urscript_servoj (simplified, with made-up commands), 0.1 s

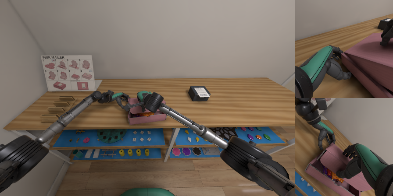R joints 46 21 -58 105 9 -69 47, 536 36 124, 27 9 -96, 91 29 28, 64, tips 15 6 124, 21 85 125, 4 84 126, -13 85 122, -27 87 109. L joints 46 34 -44 66 87 -43 -4, 619 145 43, -7 -57 -82, -97 25 -9, 63, tips 15 -8 125, 21 -87 125, 4 -86 125, -12 -86 121, -27 -89 109. Torso joints 285. Base. Head 0 37. Camera 123 0 547, 74 0 -67, 0 -100 0
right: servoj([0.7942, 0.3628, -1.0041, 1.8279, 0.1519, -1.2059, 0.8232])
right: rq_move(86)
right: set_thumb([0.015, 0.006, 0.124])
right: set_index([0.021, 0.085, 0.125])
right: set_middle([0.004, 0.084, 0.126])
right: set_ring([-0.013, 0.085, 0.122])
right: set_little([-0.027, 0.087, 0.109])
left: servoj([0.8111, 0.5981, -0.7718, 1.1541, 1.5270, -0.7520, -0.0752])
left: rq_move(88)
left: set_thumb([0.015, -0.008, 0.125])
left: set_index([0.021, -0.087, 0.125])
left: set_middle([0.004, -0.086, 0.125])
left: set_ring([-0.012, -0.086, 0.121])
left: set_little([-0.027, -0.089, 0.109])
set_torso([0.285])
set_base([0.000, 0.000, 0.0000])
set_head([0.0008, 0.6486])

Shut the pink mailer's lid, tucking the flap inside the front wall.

right: servoj([0.7549, 0.3815, -1.0168, 1.8428, 0.0801, -1.1527, 0.8558])
right: rq_move(127)
right: set_thumb([0.014, 0.012, 0.124])
right: set_little([-0.027, 0.086, 0.109])
left: servoj([0.8102, 0.5986, -0.7717, 1.1552, 1.5281, -0.7531, -0.0771])
left: rq_move(93)
left: set_index([0.021, -0.083, 0.125])
set_head([0.0018, 0.6486])
